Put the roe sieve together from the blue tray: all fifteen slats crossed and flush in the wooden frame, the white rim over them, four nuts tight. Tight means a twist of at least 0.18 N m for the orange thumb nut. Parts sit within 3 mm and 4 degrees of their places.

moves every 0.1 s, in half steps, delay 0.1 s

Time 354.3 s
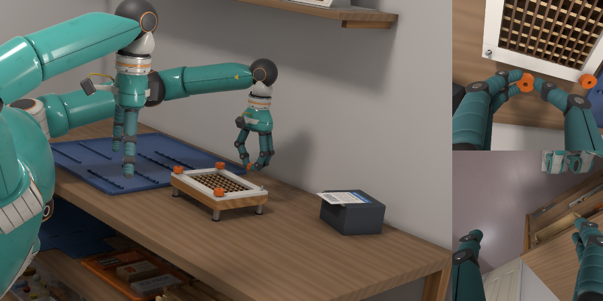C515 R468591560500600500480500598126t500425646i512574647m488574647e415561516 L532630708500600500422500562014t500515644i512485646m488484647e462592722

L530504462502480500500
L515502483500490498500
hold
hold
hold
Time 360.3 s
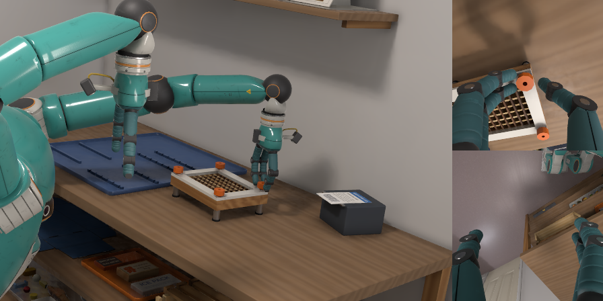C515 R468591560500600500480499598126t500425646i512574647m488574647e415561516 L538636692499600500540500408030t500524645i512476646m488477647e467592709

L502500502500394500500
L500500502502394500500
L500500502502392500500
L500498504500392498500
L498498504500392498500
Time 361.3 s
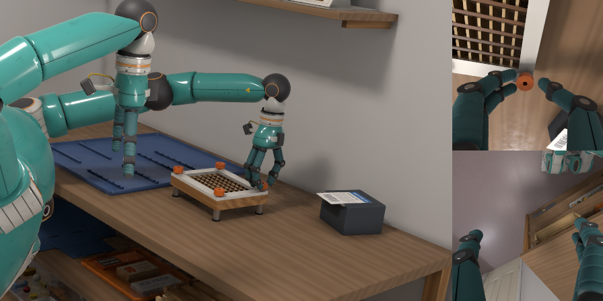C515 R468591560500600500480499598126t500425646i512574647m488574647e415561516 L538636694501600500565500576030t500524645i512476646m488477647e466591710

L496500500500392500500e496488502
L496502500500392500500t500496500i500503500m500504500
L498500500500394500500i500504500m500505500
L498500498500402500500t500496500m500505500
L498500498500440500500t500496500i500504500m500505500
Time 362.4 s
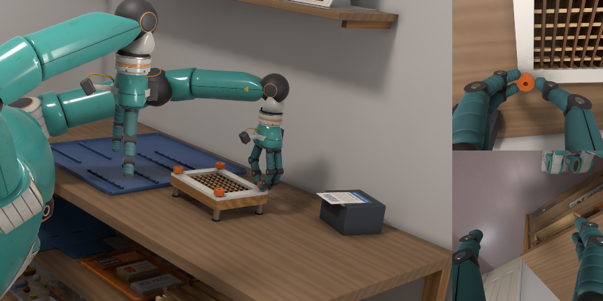C515 R468591560500600500480499598126t500425646i512574647m488574647e415561516 L537636693500600500447500585019t500518646i512482647m488481647e465588711

L502500502500546500500
L502498502500586500500t500477489
L502498502500606500500
L504498502498608500500t500474487i500519492m500523491
L504498500500610500500t500473485i500521491m500524489
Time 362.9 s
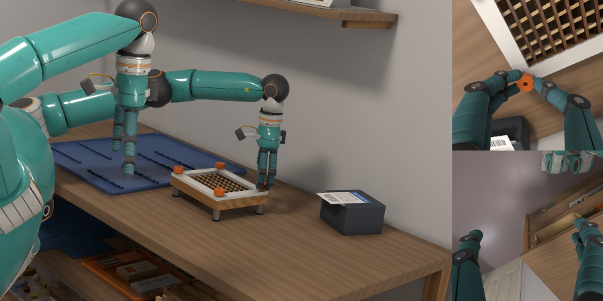C515 R468591560500600500480499598126t500425646i512574647m488574647e415561516 L537636694500600500499500600015t500516645i512484646m488483647e465589711

L502498498500610500500t500470483i500523490m500527488
L502498498500610500500i500524489
L502498498500610500500i500523489
L502498498500610500500
L502498496500610500500
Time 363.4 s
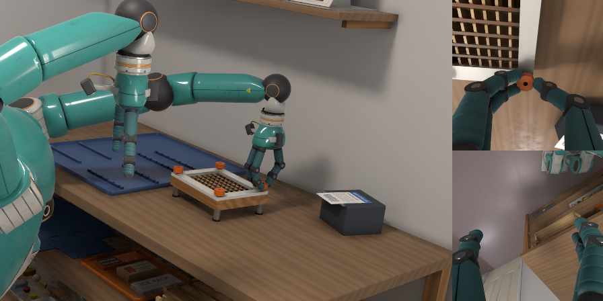C515 R468591560500600500480499598126t500425646i512574647m488574647e415561516 L538636694500600499585500553014t500515645i512484646m488483646e466591710

L502498496500608500500
L500498496500610500500
L500498496500610500500
L500498498500610500500
L498498498500610498500
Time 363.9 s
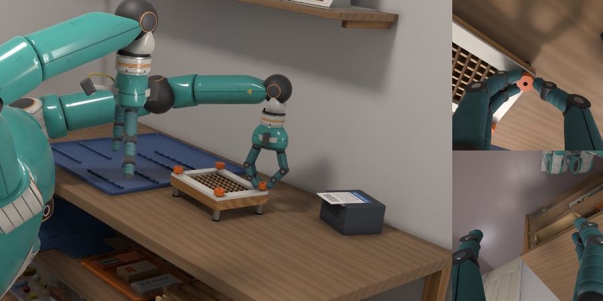C515 R468591560500600500480499598126t500425646i512574647m488574647e415561516 L538636693499600500589500454014t500515645i512484646m488483646e467592708

L498498498500610500500
L498498498500610500500
L498498498498608500500
L498498498498608500500
L498498498500610500500
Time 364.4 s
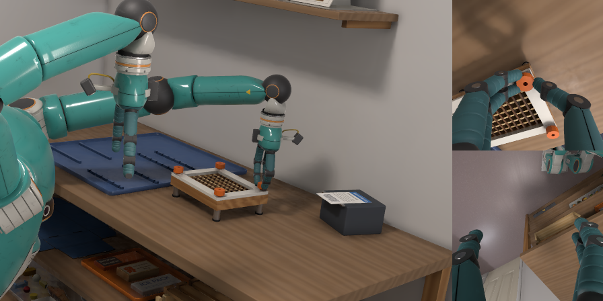C515 R468591560500600500480499598126t500425646i512574647m488574647e415561516 L538636692500600500506500400014t500515645i512484646m488483647e467593710

L496498500500610500500
L496498500500610500500
L498498502500610500500
L498498502498608500500t500477488i500518492m500520491
L498498502498608500500t500492497i500506498m500507498
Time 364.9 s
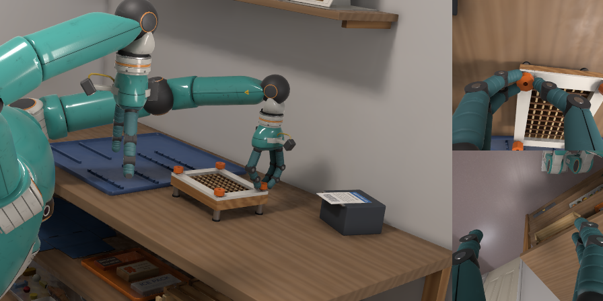C515 R468591560500600500480499598126t500425646i512574647m488574647e415561516 L537636692500600501417500445014t500515645i512484646m488483647e467594711

L498498502500602500500t500501500i500499500m500499500e500494502
L498498502500562500500t500502500i500498500m500498500
L500500500500510500500t500503500i500497500m500497500
L500500498500456502500t500503500i500497500m500497500
L500500498500414502500t500505500i500495500m500496500
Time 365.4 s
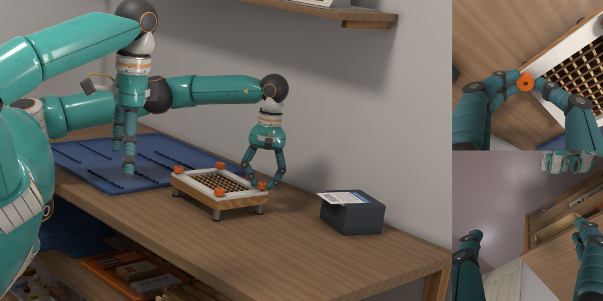C515 R468591560500600500480499598126t500425646i512574647m488574647e415561516 L537636693501600500400501507020t500519645i512481646m488480647e466593712

L502500498500396500500
L502500498500392500500i500498500
L502500498502390500500
L502500498502390500500
L504500498500392498500
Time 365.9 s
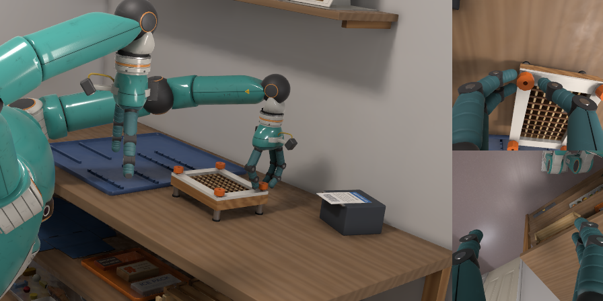C515 R468591560500600500480499598126t500425646i512574647m488574647e415561516 L537636692499600500435500424029t500523645i512477646m488477647e467593710

L504500500500392498500
L502500502500392500500
L502500502500394500500t500501500
L502500502500392500500
L502500502500392500500
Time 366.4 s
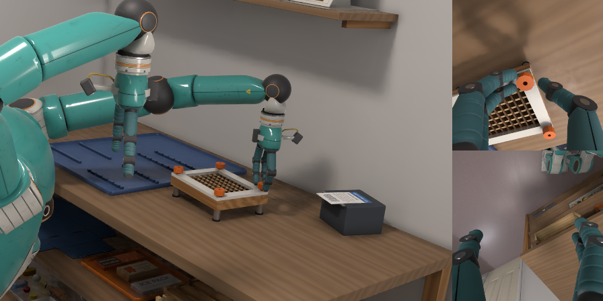C515 R468591560500600500480499598126t500425646i512574647m488574647e415561516 L538636692500600500531500405030t500524645i512477646m488476647e467593709

L502500504500392500500
L500500504500392500500
L500500502500392500500e498492500
L500500502500392500500
L500500502500390500500
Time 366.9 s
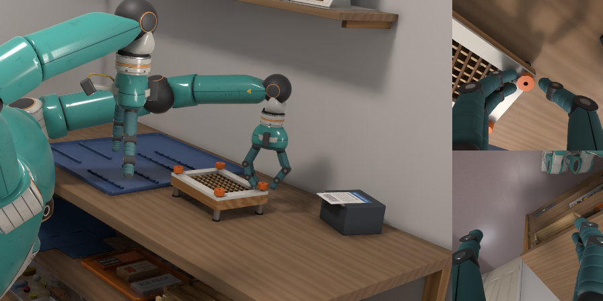C515 R468591560500600500480499598126t500425646i512574647m488574647e415561516 L538636693500600500597500476030t500524645i512477646m488476647e467592709

L498500504500390500500
L498500502500392500500
L496500502500392500500
L496500500500392500500
L498500500500392500500
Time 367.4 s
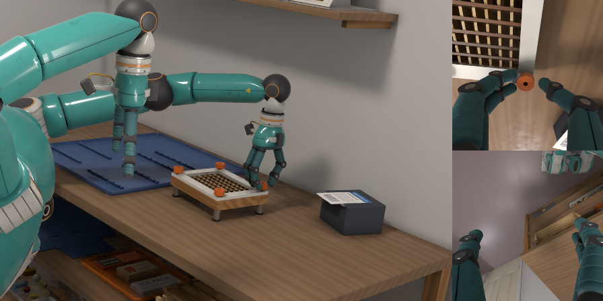C515 R468591560500600500480499598126t500425646i512574647m488574647e415561516 L538636694500600500571500571030t500524645i512477646m488476647e466591710

L498500500500392500500
L498500500500392500500
L498500500500392500500
L498500498500392500500t500497500i500503500m500505499e496488498
L498500498500392500500t500496500i500504500m500506499
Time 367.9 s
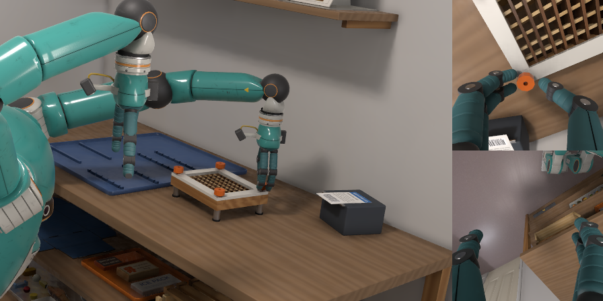C515 R468591560500600500480499598126t500425646i512574647m488574647e415561516 L537636694501600500477500597030t500524645i512477646m488476647e465590711

L498498498500400500500t500496500i500504500
L498500500500438500500t500496500i500504500m500505500
Lt500496500i500504500m500499500
L500500500500500500500t500496500i500504500
Lt500498500i500499500
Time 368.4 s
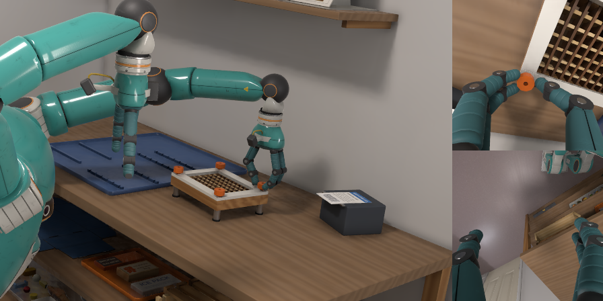C515 R468591560500600500480499598126t500425646i512574647m488574647e415561516 L537636693500600500421500561020t500519645i512482646m488481647e465588711

Lt500489496i500509497m500510497
Lt500478489i500518493m500520493
L500500500500508500500t500474486i500522490m500523491
L500500502500546500500t500479489i500516493m500518493
L500498502500586500500t500479490i500517493
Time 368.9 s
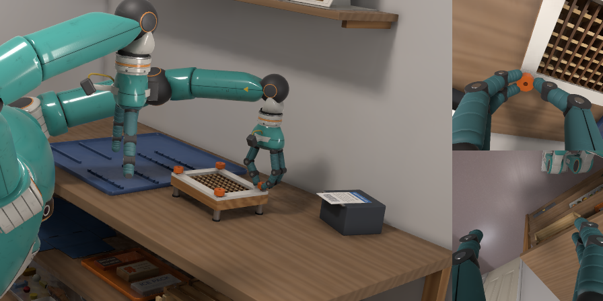C515 R468591560500600500480499598126t500425646i512574647m488574647e415561516 L537636693500600500423500564015t500516644i512485646m488483646e465588711

L502498502500604500500
L502500502500606502500
L502498502500608500500t500476488i500519492m500520492
L502498502500608500500t500473486i500522491m500522491
L502498500500608500500t500471483i500524489m500525489
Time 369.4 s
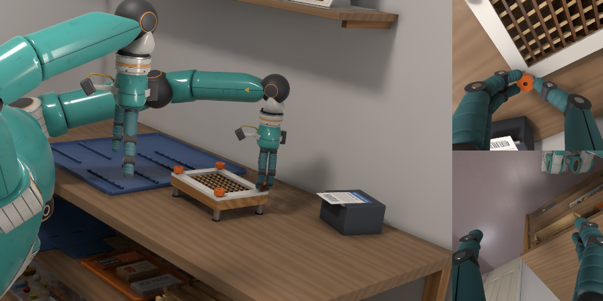C515 R468591560500600500480499598126t500425646i512574647m488574647e415561516 L537636694500600500504500600015t500516644i512485646m488483646e465590711

L502498498500610500500
L502500498500610500500
L502500498500608500500
L502498498500608500500t500473485i500522490m500523490
L502498496500608500500
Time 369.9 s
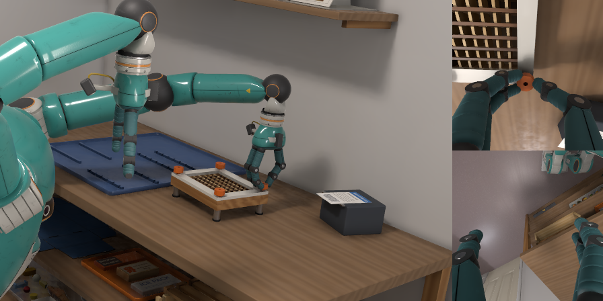C515 R468591560500600500480499598126t500425646i512574647m488574647e415561516 L538636694500600499587500549014t500515644i512485646m488483646e466591710

L500498496500608500500t500471484i500524489m500524490
L500498496500608500500
L500498498500610500500m500524489
L500500498500610498500
L498500498500608498500
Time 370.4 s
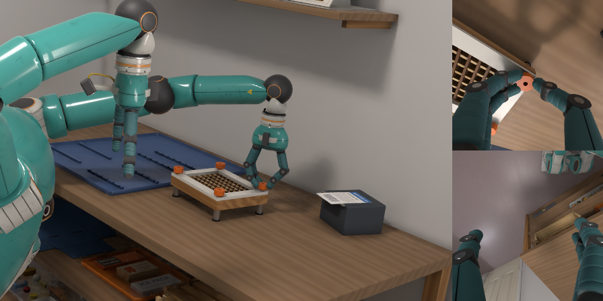C515 R468591560500600500480499598126t500425646i512574647m488574647e415561516 L538636693499600500587501451014t500515644i512485646m488483646e467593708

L498498498500608500500
L498498498500608500500t500474486i500521490m500522490
L498498498500608500500t500471484i500524489m500525489
L496498500498608500500
L496500500498608500500t500473485i500522490m500523490
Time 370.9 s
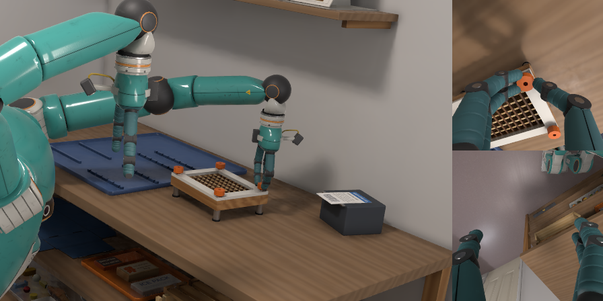C515 R468591560500600500480499598126t500425646i512574647m488574647e415561516 L538636692500600501503501400014t500515644i512485646m488483646e467593710

L496500500500608500500
L496498500500608500500t500471484i500524489m500524489
L498498502500608502500
L498500502500608502500t500478489i500518492m500519492
L498500502498608500500t500492497i500506498m500507498
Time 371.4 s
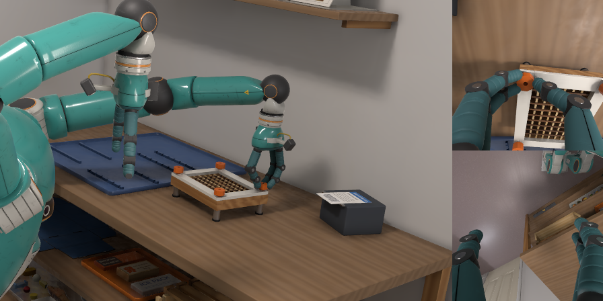C515 R468591560500600500480499598126t500425646i512574647m488574647e415561516 L537636692500600501417500444014t500515644i512485646m488483646e467594711

L498500502498600500500t500501500i500499500m500499500
L498500502500562500500t500502500i500498500m500498500
L498500500500512500500t500503500i500497500m500497500
L500500498500456500500t500503500i500497500m500497500e498492498
L502500498500412500500m500497500
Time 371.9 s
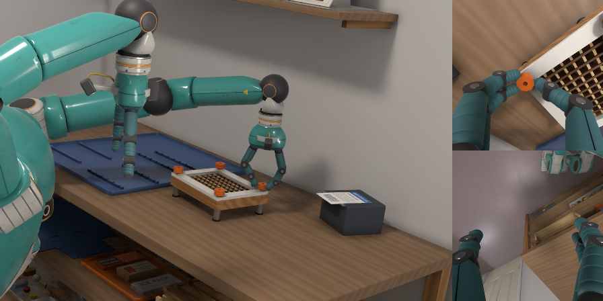C515 R468591560500600500480499598126t500425646i512574647m488574647e415561516 L537636693500600500400500507020t500518645i512482646m488480646e466594712

L502500498500394500500i500498500
L502500498500390500500t500502500i500498500m500499500
L502500498500390500500t500502500i500498500
L502500498500390500500t500503500
L502500500500392500500t500502501
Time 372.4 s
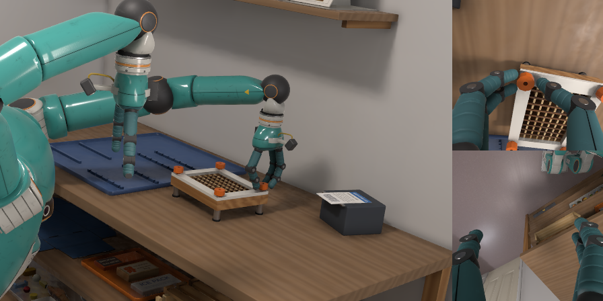C515 R468591560500600500480499598126t500425646i512574647m488574647e415561516 L537636692500600500436500423026t500522645i512478646m488478646e467593711

L504500500500390500500i500499500
L504500500500390500500
L502500500502390500500
L502500504502390500500
L502500504500390500500
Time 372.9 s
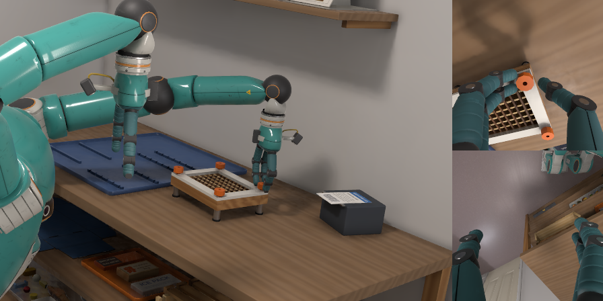C515 R468591560500600500480499598126t500425646i512574647m488574647e415561516 L538636692500600500533500406029t500524646i512477646m488478646e467593709

L502500502500390500500
L500500502500390500500m500499500
L500500502500392500500
L500500504500392500500
L498500502502390500500e496490502
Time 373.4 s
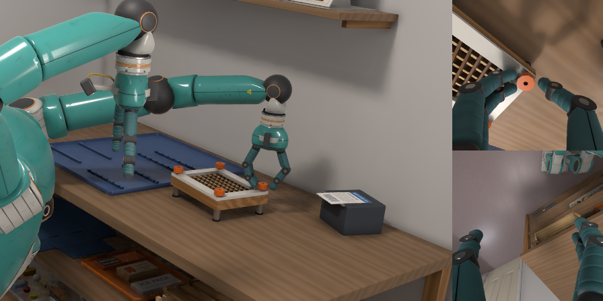C515 R468591560500600500480499598126t500425646i512574647m488574647e415561516 L538636693500600499598500480029t500524646i512477646m488477646e467593709

L498500502502390500500
L498498502500390500500
L498500502500390500500
L498500502500390500500
L496500500500390500500
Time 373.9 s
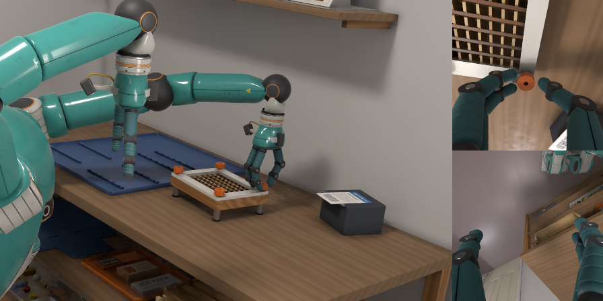C515 R468591560500600500480499598126t500425646i512574647m488574647e415561516 L538636694500600500567500575029t500524646i512477646m488477646e466591710

L496500500500392500500
L498500500500392500500
L498500500500390500500
L498500498500390500500t500495500i500504500m500504500
L498500498500390500500i500505500m500505500
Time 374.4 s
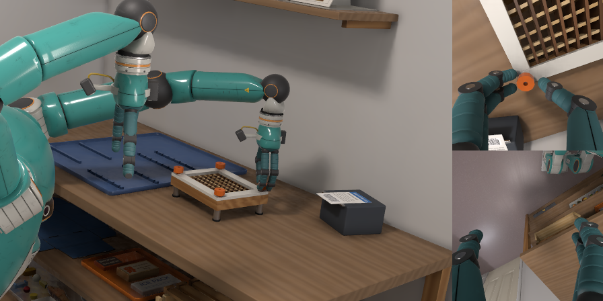C515 R468591560500600500480499598126t500425646i512574647m488574647e415561516 L537636694500600500470500595029t500524646i512477646m488477646e465590711

L498500498502398500500t500494500
L500500498500440500500t500495500i500505500m500505500
Lt500495500i500505500m500501500
L500500500500498500500t500499500i500505500
Lt500487495i500508497m500510497
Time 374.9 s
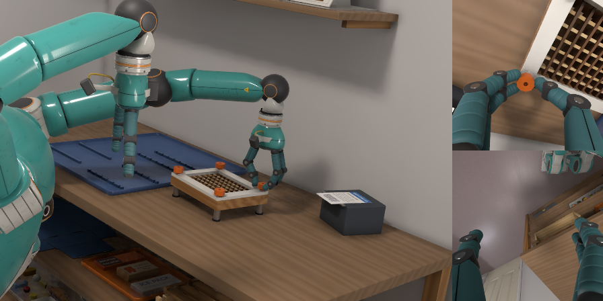C515 R468591560500600500480499598126t500425646i512574647m488574647e415561516 L537636693500600500416500555019t500518646i512483647m488481647e465589711

Lt500476488i500516493m500519493
Lt500475487i500517492m500520492
L500500502500508500500i500517493m500520492
L500498502500546500500e498492498
L502498502500586500500
L502500502500606500500
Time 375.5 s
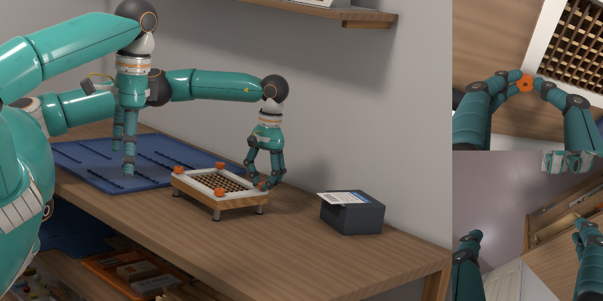C515 R468591560500600500480499598126t500425646i512574647m488574647e415561516 L537636693500600500425500566015t500515645i512485646m488482646e465588711

L502500502500610500500t500475487i500518492m500520492
L502498502500610500500t500472485i500521491m500523490
L502498500500610500500t500469482i500523489m500525488
L504500500500610500500t500468481i500524488m500526488
L502500498500610500500
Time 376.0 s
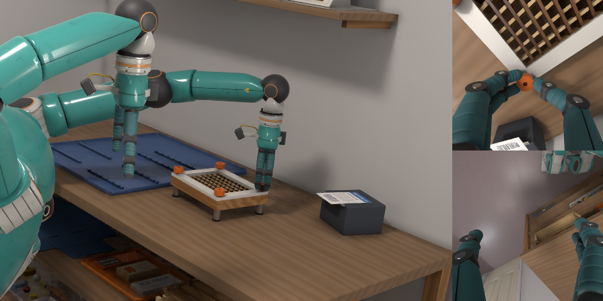C515 R468591560500600500480499598126t500425646i512574647m488574647e415561516 L537636694501600500518500598014t500515645i512485646m488483646e465590711

L502498498500610500500
L502498498500610500500
L502498498500610500500
L502498498500610500500
L500498498502610500500
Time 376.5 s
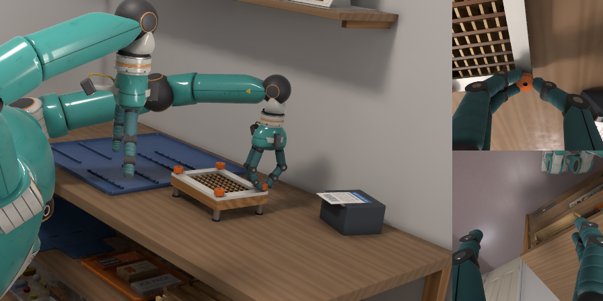C515 R468591560500600500480499598126t500425646i512574647m488574647e415561516 L538636693500600499594500534014t500515645i512485646m488483646e466592710

L500498498500610500500
L500498498500610500500
L498500496500610500500
L498498496500610500500
L498498498500610500500
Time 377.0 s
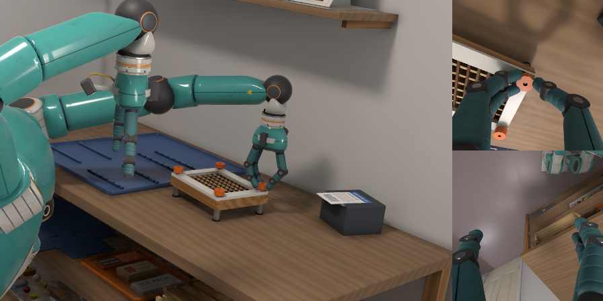C515 R468591560500600500480499598126t500425646i512574647m488574647e415561516 L538636693500600500578500437014t500515645i512485646m488483646e467593709

L496500498500610500500
L496498498498610500500
L496498500498610500500
L496498500500610500500
L496498502500610500500
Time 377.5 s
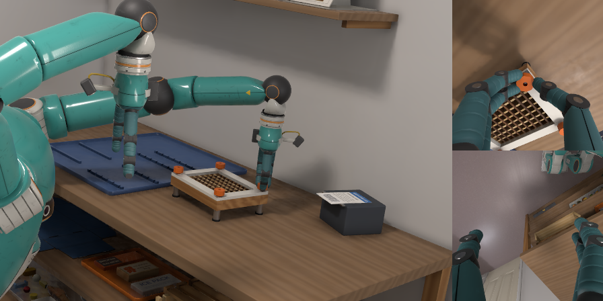C515 R468591560500600500480499598126t500425646i512574647m488574647e415561516 L538636692500600500485500401014t500515645i512485646m488483646e467593710

L496498502500610500500
L496500502500610500500
L498500500500610500500t500476488i500519492m500520492
L498498502498610502500t500491497i500507498m500507498
L498498502498602502500t500501500i500499500m500499500
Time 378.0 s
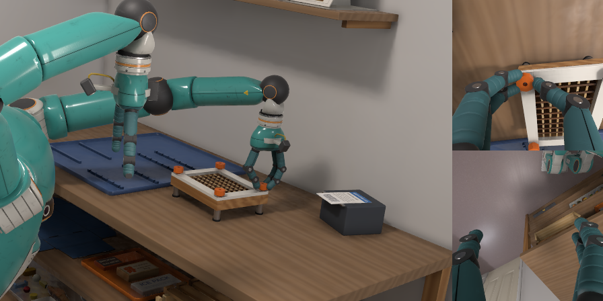C515 R468591560500600500480499598126t500425646i512574647m488574647e415561516 L537636693500600501407501463014t500515645i512485646m488483646e466594712

L498500500500562500500t500502500i500498500m500498500
L500500500500512500500t500503500i500497500m500497500
L500500498500454500500t500503500i500497500m500497500
L502500498500412500500t500506500i500495500m500496500
L502500498500394500500e500490494
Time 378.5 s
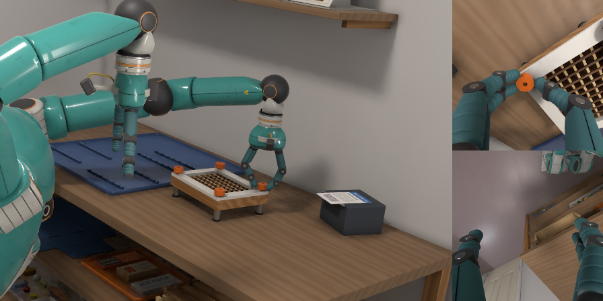C515 R468591560500600500480499598126t500425646i512574647m488574647e415561516 L537636693500600500400500495022t500519646i512481647m488479647e466594712

L502500498500390500500i500498500m500499500
L502500498502390500500i500499500
L502500498502392500500m500501500
L502500500500392500500
L504500502500390500500
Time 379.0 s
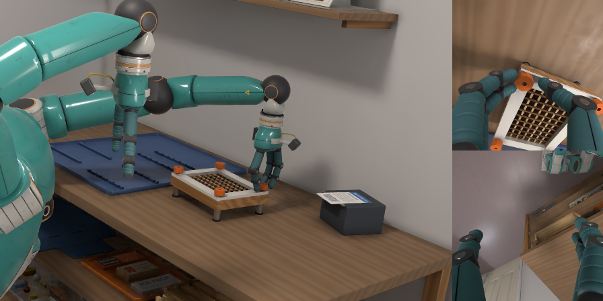C515 R468591560500600500480499598126t500425646i512574647m488574647e415561516 L537636692500600501452500412030t500524645i512477647m488476647e467593710

L504500500500390500500
L502500500500392500500
L502500502500392500500
L502500504502390500500
L502500502502390500500
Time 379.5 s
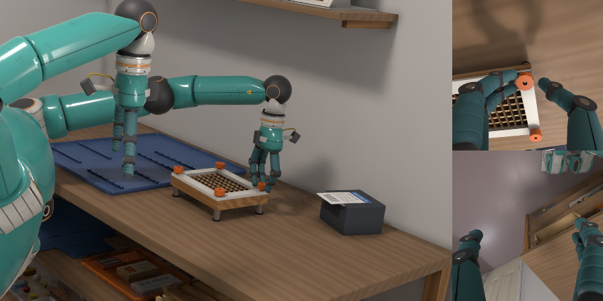C515 R468591560500600500480499598126t500425646i512574647m488574647e415561516 L538636692499600499551500414030t500524645i512477647m488477647e467593709

L500500502500392498500
L500500502500390498500
L500500504500390500500
L498500502500390500500
L498500502500392500500
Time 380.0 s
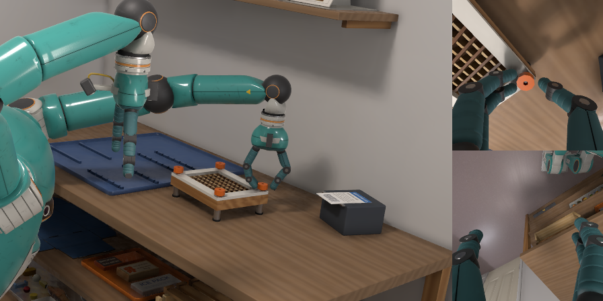C515 R468591560500600500480499598126t500425646i512574647m488574647e415561516 L538636693500600500600500500030t500524645i512477647m488477647e467592709

L498500504500390500500
L498500502500392500500
L498498500500390500500e496488500
L496498500500390500500
L496500500500390500500
